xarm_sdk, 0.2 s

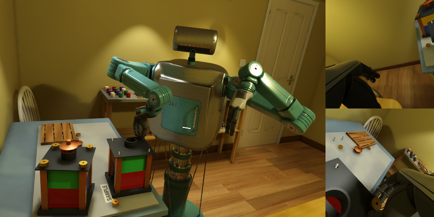R 426 -65 981, 0 0 -100, -59 -81 0, 26, tips 15 26 124, 24 67 125, 6 67 125. L 379 286 1100, 0 0 -100, -100 0 0, 96, tips 15 12 123, 21 -106 124, 4 -106 125. Base. Camera 1226 361 1384, -88 -37 -29, -42 90 11
right.set_servo_cartesian([425.6, -64.7, 981.3, -179.7, 0.0, -36.3])
right.set_gripper_position(226)
right.move_thumb(14.7, 26.5, 124.3)
right.move_index(23.8, 67.2, 125.3)
right.move_middle(6.4, 66.8, 125.5)
left.set_servo_cartesian([378.6, 285.6, 1100.0, 179.9, 0.0, -90.0])
left.set_gripper_position(850)
left.move_thumb(15.1, 12.0, 123.1)
left.move_index(21.2, -105.7, 124.2)
left.move_middle(4.1, -106.2, 125.3)
base.move(0.0, 0.0, 0.0)

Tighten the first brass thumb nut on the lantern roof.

right.set_servo_cartesian([426.0, -65.3, 981.1, -179.7, -0.2, -36.2])
right.set_gripper_position(229)
right.move_thumb(14.9, 26.5, 124.3)
right.move_index(23.7, 68.0, 125.3)
right.move_middle(6.4, 66.2, 125.5)
left.set_servo_cartesian([379.1, 285.3, 1099.7, 179.9, 0.0, -90.0])
